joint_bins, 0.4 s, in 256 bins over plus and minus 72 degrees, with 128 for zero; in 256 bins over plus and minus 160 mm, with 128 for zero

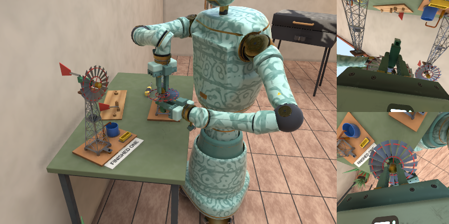R joints 97 0 -79 90 -138 127 129, 418 69 257, 0 -1 -100, -100 -10 0, 21. L joints 50 62 -78 122 20 17 24, 416 76 197, 35 -94 -3, 94 35 1, 21. Torso joints 299. Base. Camera 860 940 729, -41 -76 -51, -88 47 0

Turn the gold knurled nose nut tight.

128 128 128 128 128 128 128 84 128 128 128 128 128 128 128 0 128 128 128 128
